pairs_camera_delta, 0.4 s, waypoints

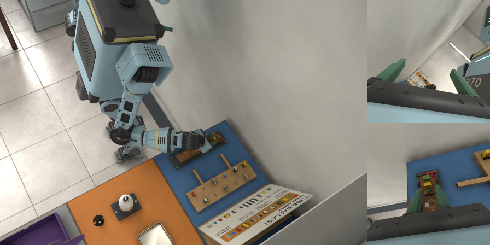R 135 86 1801, 52 1 85, 52 79 -33, 31. L -107 -473 1845, 76 29 -59, -64 12 -76, 110. Base. Camera 2464, 13 -45 -88

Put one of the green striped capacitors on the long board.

R: position x=+4 y=+6 z=-71 rotation rx=+0.0 ry=+0.4 rz=-0.2 grip=+3 | L: position x=+0 y=+0 z=+0 | base forward=+0 left=+0 turn_left=+0.0
